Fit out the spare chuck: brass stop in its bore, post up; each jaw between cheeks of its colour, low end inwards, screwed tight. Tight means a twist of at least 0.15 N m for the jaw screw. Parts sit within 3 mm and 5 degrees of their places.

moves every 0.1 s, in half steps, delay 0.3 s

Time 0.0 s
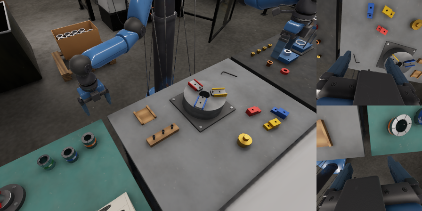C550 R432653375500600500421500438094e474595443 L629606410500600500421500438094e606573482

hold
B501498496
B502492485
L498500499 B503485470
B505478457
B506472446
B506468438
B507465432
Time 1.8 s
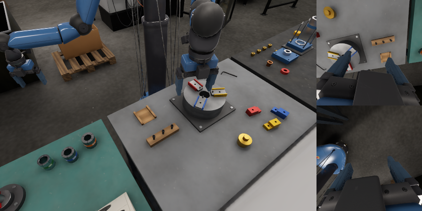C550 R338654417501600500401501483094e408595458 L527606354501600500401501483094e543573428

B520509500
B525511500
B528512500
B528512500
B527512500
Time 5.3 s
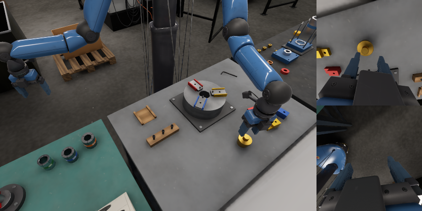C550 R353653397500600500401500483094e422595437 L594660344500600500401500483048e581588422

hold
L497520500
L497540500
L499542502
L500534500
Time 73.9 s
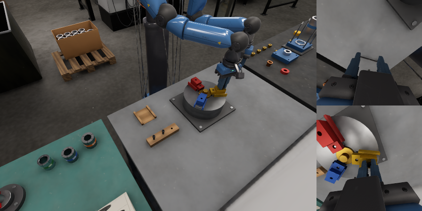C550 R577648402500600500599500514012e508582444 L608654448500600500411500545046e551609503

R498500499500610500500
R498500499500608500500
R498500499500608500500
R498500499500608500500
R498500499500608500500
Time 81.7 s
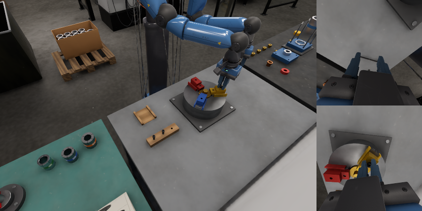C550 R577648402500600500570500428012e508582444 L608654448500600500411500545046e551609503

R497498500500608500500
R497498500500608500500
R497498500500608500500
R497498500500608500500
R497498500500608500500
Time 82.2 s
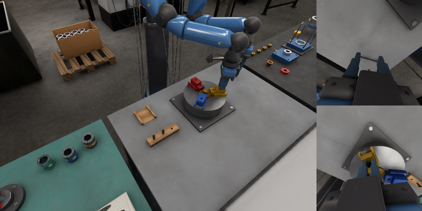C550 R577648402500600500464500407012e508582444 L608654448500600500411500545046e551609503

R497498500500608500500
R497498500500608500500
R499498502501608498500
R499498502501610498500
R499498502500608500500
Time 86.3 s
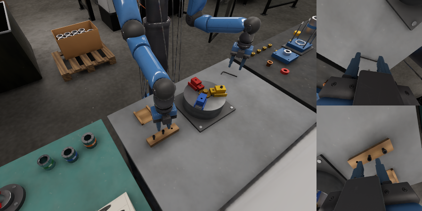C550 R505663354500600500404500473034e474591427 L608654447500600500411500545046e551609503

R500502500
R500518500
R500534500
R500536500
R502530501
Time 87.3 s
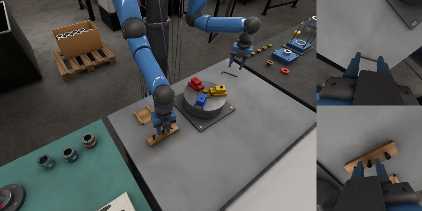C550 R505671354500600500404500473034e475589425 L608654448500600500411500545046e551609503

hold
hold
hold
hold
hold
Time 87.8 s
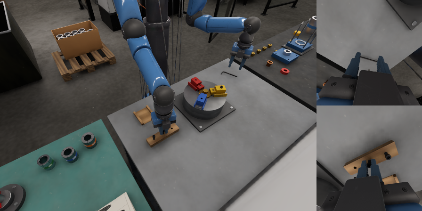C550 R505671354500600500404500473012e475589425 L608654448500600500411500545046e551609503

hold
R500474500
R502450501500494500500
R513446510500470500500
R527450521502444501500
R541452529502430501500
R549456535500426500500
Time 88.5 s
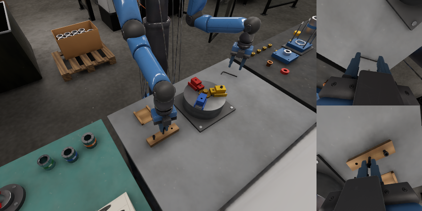C550 R506664354501600500405500468012e475591426 L608654448500600500411500545046e551609503

R553460536500424500500
R555460537500424500500
R555460537500426500500
R554460539500426500500
R552460537502426501500
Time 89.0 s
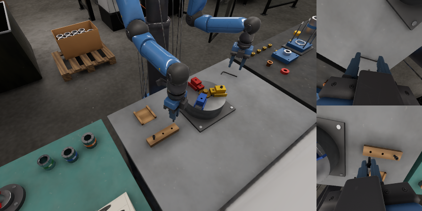C550 R520651364500600500454500411012e479593433 L608654448500600500411500545046e551609503

R555462537502426501500
R556462538501424498500
R556466538501424498500
R558474540500426500500
R556484538500428500500
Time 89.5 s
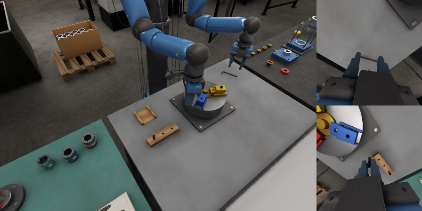C550 R534641373500600500517500401012e485593436 L608654448500600500411500545046e551609503

R547498534500440500500
R538508526500456500500
R520508513501476498500
R505502504
hold
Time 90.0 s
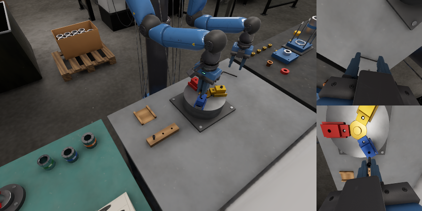C550 R548637383499600500573500432012e492591439 L608654448500600500411500545046e551609503

hold
hold
hold
R500504500
R499508502
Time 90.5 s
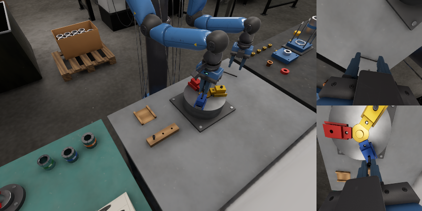C550 R550637384500600500577500437012e493591439 L608654448500600500411500545046e551609503

R497510500
R498510499
R500510500
R500510500
R499510502
R500510500
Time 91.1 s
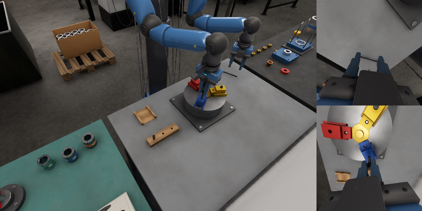C550 R550640384500600500577500436012e493591439 L608654448500600500411500545046e551609503

R500510500
R500510500
R499510502
R500510500
R500510500
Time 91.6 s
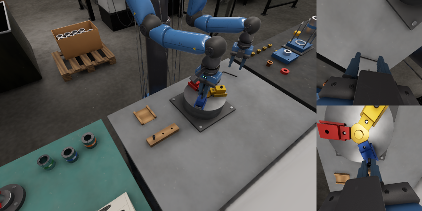C550 R550643384500600500577500436012e492591439 L608654448500600500411500545046e551609503

R500510500
R499510502
R499510502
R500510500
R500510500
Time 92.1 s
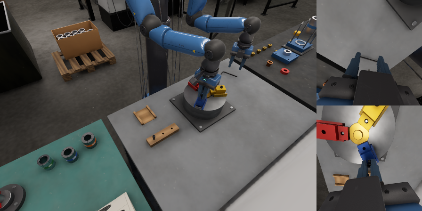C550 R550646384500600500577500436012e492591440 L608654448500600500411500545046e551609503

R499506502499500502500
hold
hold
R499502502500546500500
R499502502500592500500
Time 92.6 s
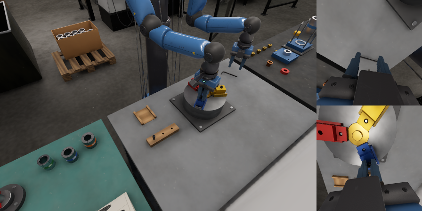C550 R550648384500600500577500436012e492591440 L608654448500600500411500545046e551609503

R499502502500608500500
R499502502500608500500
R500502500500608500500
R500502500500610500500
R500502500500610500500
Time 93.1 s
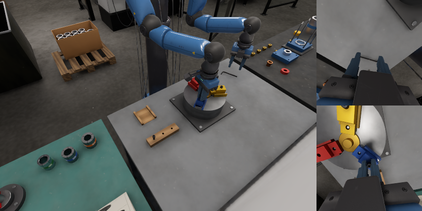C550 R550648384500600500523500403012e492591440 L608654448500600500411500545046e551609503

R500502500500608500500
R500502500500608500500
R500502500500608500500
R498502499500608500500
R498502499500608500500
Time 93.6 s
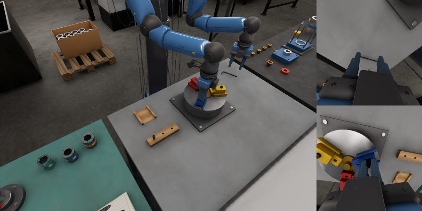C550 R550648385500600500427500431012e492591440 L608654448500600500411500545046e551609503

R498502499500608500500
R498502499500608500500
R498502499500608500500
R498502499500608500500
R498502499500610500500
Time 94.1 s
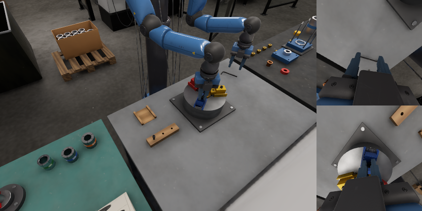C550 R550648385500600500404500527012e492591440 L608654448500600500411500545046e551609503

R498502499500608500500
R497502500500608500500
R497502500500608500500
R497502500500608500500
R497502500500600500510
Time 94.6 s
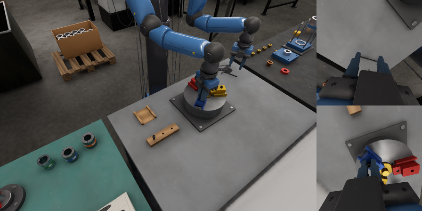C550 R550648384500600500475500597012e492592440 L608654448500600500411500545046e551609503

R497500500502562501508
R497500500502522501500
hold
hold
hold
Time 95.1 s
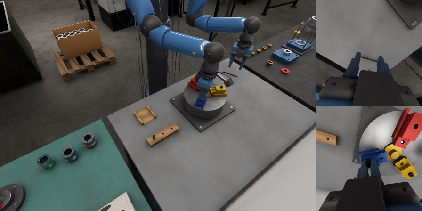C550 R550648384500600500552500586012e492591440 L608654448500600500411500545046e551609503

R500500500500492500500
R500500500500454500500
R502498501500412500500
R502498501500394500500
R500500500500392500500
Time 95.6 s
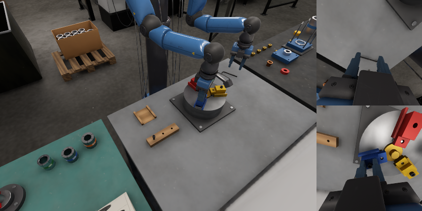C550 R549648384500600500546500589020e492591440 L608654448500600500411500545046e551609503

R500500500500392500500
R500498500500392500500
R500498500500392500500
R500500500500392500500
R499500502500392500500
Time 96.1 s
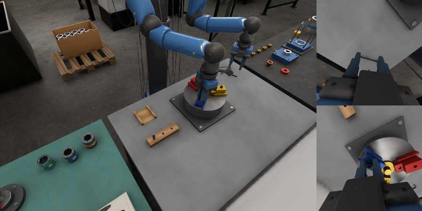C550 R550648384500600500449500586020e492591440 L608654448500600500411500545046e551609503

R499500502500392500500
R500500500500392500500
R500500500500392500500
R500500500502392501500
R500500500502392501500
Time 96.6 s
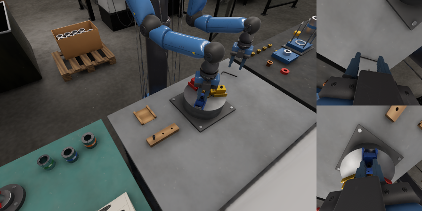C550 R550648384500600499400500500020e492592440 L608654448500600500411500545046e551609503

R500498500500392500500
R500498500500392500500
R499500502500392500500
R499500502500392500500
R500498500500392500500
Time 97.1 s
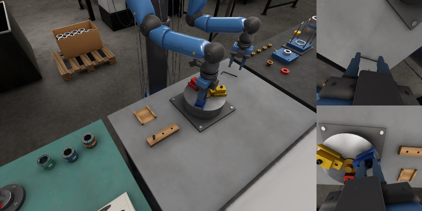C550 R550648384500600500441500419020e492591440 L608654448500600500411500545046e551609503

R500498500500400500500
R500500500500438500500
hold
hold
R500498500500500500480
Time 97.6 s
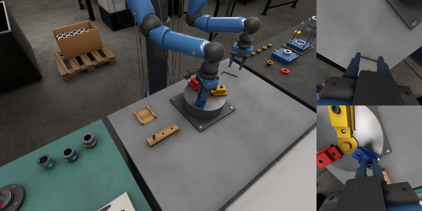C550 R550648384500600500537500407020e492592440 L608654448500600500411500545046e551609503

hold
hold
hold
hold
hold
R499500502500508500500
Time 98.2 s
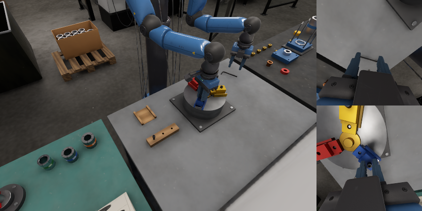C550 R550648384500600500546500411013e492591440 L608654448500600500411500545046e551609503

R499500502500546500500
R499500502500586500500
R499500502500604500500
R499500502500608500500
R500500500500608500500
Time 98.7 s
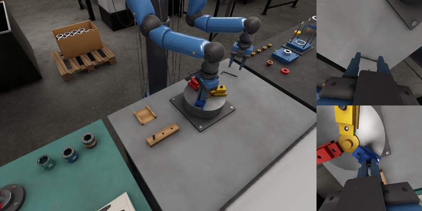C550 R550648384500600500523500403012e492592440 L608654448500600500411500545046e551609503

R500500500500608500500
R500500500500608500500
R500500500500608500500
R499500502500608500500
R499500502500608500500
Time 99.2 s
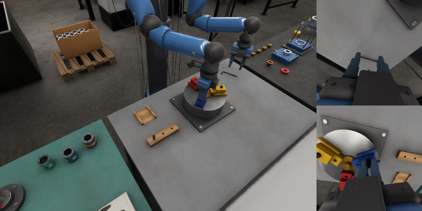C550 R550648384500600500435500424012e492591440 L608654448500600500411500545046e551609503

R499500502500608500500
R499500502500608500500
R499500502500608500500
R499500502500608500500
R499500502500608500500
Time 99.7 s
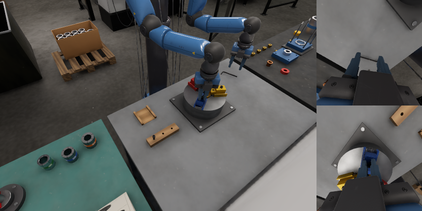C550 R550648384500600500401500517012e492592440 L608654448500600500411500545046e551609503

R499500502500608500500
R499500502500608500500
R499500502500608500500
R499500502500608500500
R499500502500600500510
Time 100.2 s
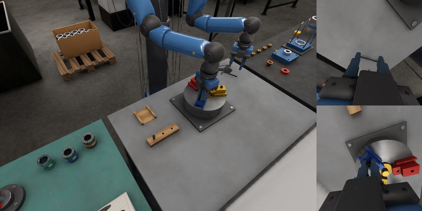C550 R550648384500600500465500594012e492592440 L608654448500600500411500545046e551609503

R499498502500562500508
hold
hold
R500498500500500500500
hold
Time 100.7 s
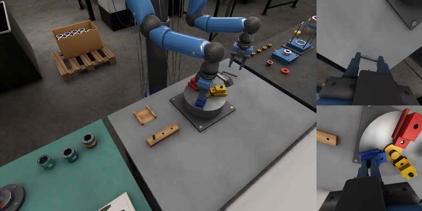C550 R550648384500600500551500586012e492592440 L608654448500600500411500545046e551609503

hold
hold
R500500500500454500500
R500500500500408500500
R499500502500392500500
